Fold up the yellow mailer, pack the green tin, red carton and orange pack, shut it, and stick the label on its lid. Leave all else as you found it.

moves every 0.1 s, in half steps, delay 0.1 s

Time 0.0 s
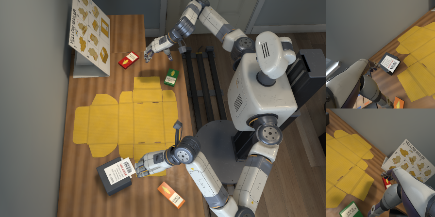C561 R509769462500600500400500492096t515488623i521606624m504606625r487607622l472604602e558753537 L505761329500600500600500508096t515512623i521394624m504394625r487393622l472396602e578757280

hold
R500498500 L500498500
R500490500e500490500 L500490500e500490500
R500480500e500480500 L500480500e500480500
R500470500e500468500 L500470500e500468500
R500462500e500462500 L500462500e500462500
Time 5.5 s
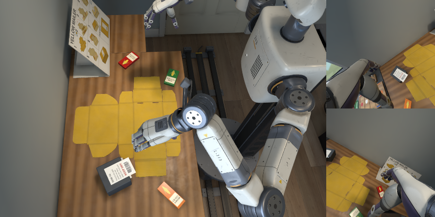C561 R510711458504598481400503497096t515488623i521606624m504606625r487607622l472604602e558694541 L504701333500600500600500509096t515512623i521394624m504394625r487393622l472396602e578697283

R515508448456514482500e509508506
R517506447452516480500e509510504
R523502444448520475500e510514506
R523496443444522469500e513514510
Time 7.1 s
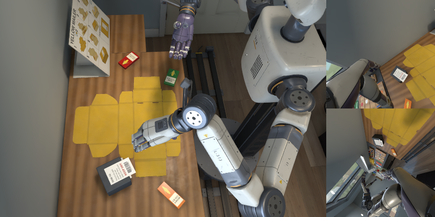C561 R520689422474451417497586450096t515488623i521606624m504606625r487607622l472604602e569705546 L505701332500600500600500509096t515512623i521394624m504394625r487393622l472396602e578696283

R442494509412516393500
R430514523410520392500
R423538536411522390500e501564481
R424564545414524394500e506562481
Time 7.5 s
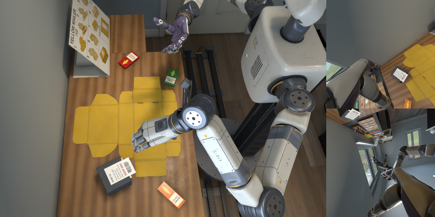C561 R506689427423451459534523409096t515488623i521606624m504606625r487607622l472604602e568715544 L504701332500600500600500509096t515512623i521394624m504394625r487393622l472396602e578697283

R430588551416528399500e510560480
R440612553418532400500e515560480
R453630557422536404500e519558480
R471642555427540408500e521554480
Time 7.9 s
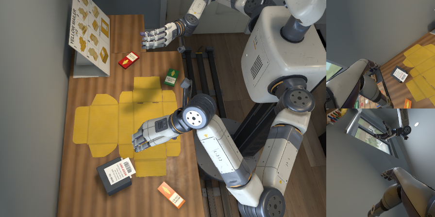C561 R491710439400506492504450414096t515488623i521606624m504606625r487607622l472604602e570727540 L504701332500600500600500509096t515512623i521394624m504394625r487393622l472396602e578697283

R489652554434544413500e523552481
R508654551440548420500e525548480
R526652547446550424500e529546482
R542644541454550432500e526542483
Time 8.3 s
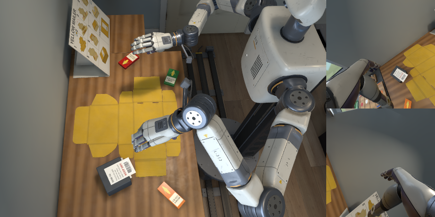C561 R490744450422562505443433452096t515488623i521606624m504606625r487607622l472604602e575737536 L504701332500600500600500509096t515512623i521394624m504394625r487393622l472396602e578696283

R554636537461548437500e528540483
R562622534468546442500e530536484
R568610530474544446500e530532484
R573598523481540451500e528530483
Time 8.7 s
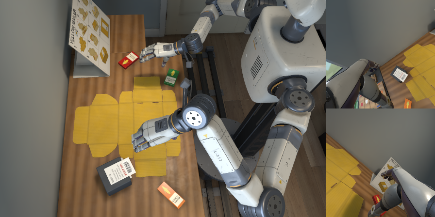C561 R503772458459591504409459494096t515488623i521606624m504606625r487607622l472604602e581745534 L504701332500600500600500509096t515512623i521394624m504394625r487393622l472396602e578697283

R570586518487536458500e524526484
R566570514491532464500e521522485
R558556511493526469500e518520488
R551544508495520474500e515516491
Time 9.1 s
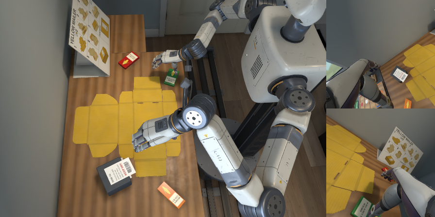C561 R519790462487599501403487521096t515488623i521606624m504606625r487607622l472604602e587750531 L504701332500600500600500509096t515512623i521394624m504394625r487393622l472396602e578696283

R538532507497514480500
R526520504499510487500
R512510503
R504504500
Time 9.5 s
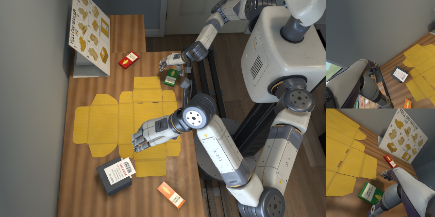C561 R527796463500600500405500531096t515488623i521606624m504606625r487607622l472604602e590753529 L504701332500600500600500509096t515512623i521394624m504394625r487393622l472396602e578697283

hold
hold
R500526500501500498500t500503501i500497501m500496500r500496500l500498501
R498552499t500505501i500495501m500495500r500495500l500497502
R500564500m500495500r500495500
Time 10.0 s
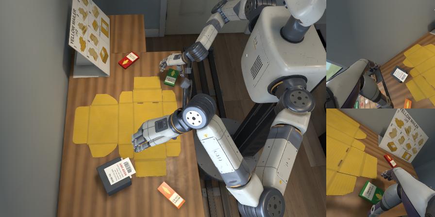C561 R527798463500600500405500531096t515488623i521605624m504606625r487606622l472604602e591753529 L504701332500600500600500509096t515512623i521394624m504394625r487393622l472396602e578697283

R500554500t500506500i500494500m500495500r500495500
R500536500t500506500i500495500m500495500r500495500l500497502
R500518500t500506500i500495500m500495500r500495500l500496502
Rt500506500i500495500m500495500r500495500
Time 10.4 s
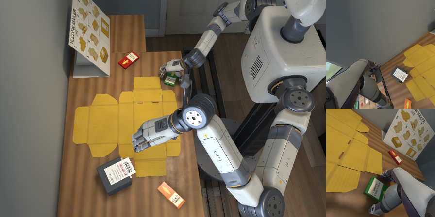C561 R527809463501600500405501531087t515496624i521597625m504599625r488599622l472601604e593756527 L504701332500600500600500509096t515512623i521394624m504394625r487393622l472396602e578697283

Rt500506500i500495500m500495500r500495500
R500500500t500506500i500495500m500495500r500495500l500498501
Rt500506500i500495500m500495500r500495500
Rt500506500i500495500m500495500r500495500l500498501
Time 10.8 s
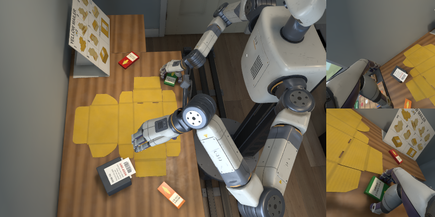C561 R527809463501600500405500531074t515503624i521591625m504593625r488593622l472597606e593756527 L504701332500600500600500509096t515512623i521394624m504394625r487393622l472396602e578697283

Rt500505500i500495500m500495500r500495500l501497501
Rt500505500i500495500m500495500r500495500l501496502
Rt500505500i500495500m500495500r500495500
Rt500505500i500495500m500495500r500495500l500491502
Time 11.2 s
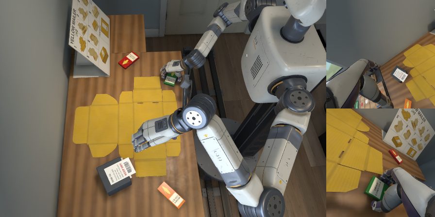C561 R527809463501600500405500531061t515510624i521585625m504587625r488586622l472594607e593756527 L504701332500600500600500509096t515512623i521394624m504394625r487393622l472396602e578697283

Ri500495500m500495500r500495500l500495501
R498486504500506500500t500499500i501500500m500495500r500495500l499496500
R497464514500514500500t500501500i500499500m499500500r500495500l499498499
R494454532500532500500t500508500i500497500r499500500l499495499e493496501
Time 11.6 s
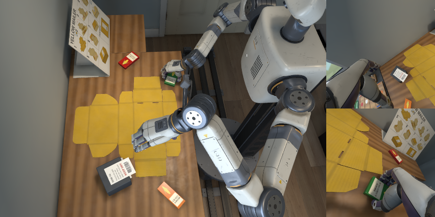C561 R527809463501600500405500532056t515511624i521582625m504581625r488581622l473584611e593756527 L504701332500600500600500509096t515512623i521394624m504394625r487393622l472396602e578697283

R491462555500554500500t500515499i499494500m500499500r500499500
R487476568500566500500t500516498i500493499m501497499r500498500l500498499
R487490568501568498500t500514498i500492499m501496499
R487498568503570499500i500490499m500494499l500499500
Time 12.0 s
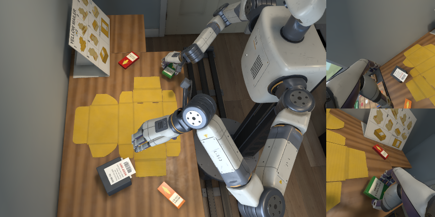C561 R525801473500600499421500561054t516513624i521582626m504582625r487581622l473579610e593756526 L504701332500600500600500509096t515512623i521394624m504394625r487393622l472396602e578696283

R488502566502568501500m500495499r501496499e495518476
R487512568502568501500t500514498l500499500
R488530566501566498500
R492540551501550498500
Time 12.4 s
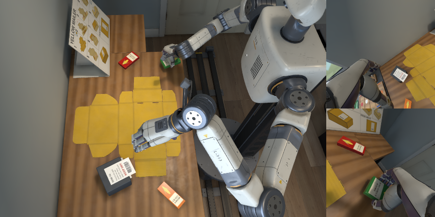C561 R522801487500600500459500591054t516512624i521581625m504581625r488580621l473578610e593760521 L504701332500600500600500509096t515512623i521394624m504394625r487393622l472396602e578697283

R497540524502524501500
R500528506
hold
R500502500500500500500
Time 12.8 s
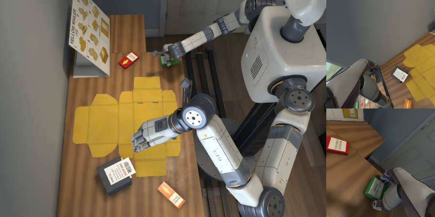C561 R521809494500600500481500598054t516512624i521581625m504581625r488580621l473578609e594763517 L504701332500600500600500509096t515512623i521394624m504394625r487393622l472396602e578697283

R500500500
hold
Rt500512499i500494500m500498500r500498500 L501506503499502502500
Rt500504500i500498500m500499500r500499500 L506530513501508509500
R500496500t500499500i500501500m500501500r500501500l500501500 L509556525504516517500
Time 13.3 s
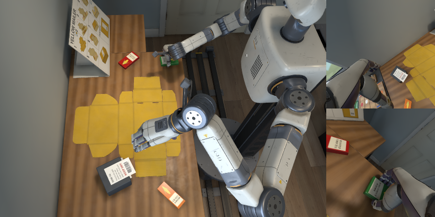C561 R521809494500600500481500598054t516512624i521581625m504581625r488580621l473578609e594763517 L504701333500600500600500508096t515512623i521394624m504394625r487393622l472396602e578697283

R501482498t500497500i500503500m500503500r500503500l500504500 L512570533505520519500
R501466498t500495500i500505500m500505500r500505500l500506500 L512568533503520519500
R500464500t500483500i500517500m500516500r500516500l500514498 L510552523503516514500
R495470496500498500500t500478499i500522499m500522500r500524500l500520494e494502493 L507536516503510510500
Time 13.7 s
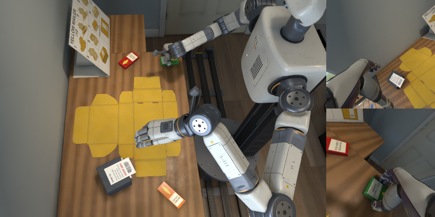C561 R522806494500600500481500598060t516509624i521584625m504584625r488583622l472581610e593763517 L506714339487599503599513496096t515512623i521394624m504394625r487393622l472396602e588702280

R484470487498496504500e523546427 L504526510501506507500
R494472498499500502500m500510500e554574367 L504524510502506505500
R512478507502502496500t499498500l500504498e546556391 L505526509502506505500
R509482506503500497500e514518456 L507528509501508507500
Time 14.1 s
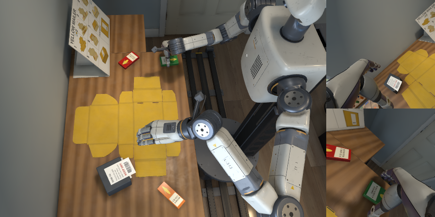C561 R520799493499600499480501598096t516488623i521606624m504605625r488606622l472601604e598771504 L507720342482598505598518490096t515512623i521394624m504394625r487393622l472396602e593704278

R481488492503490503500 L508546518502512512500
R456496480504476506500l500501499 L507562525503514514500
R433498464506462511500l500501499 L512574524503514514500
R413494448507450516500l500501500 L513574520503514514500
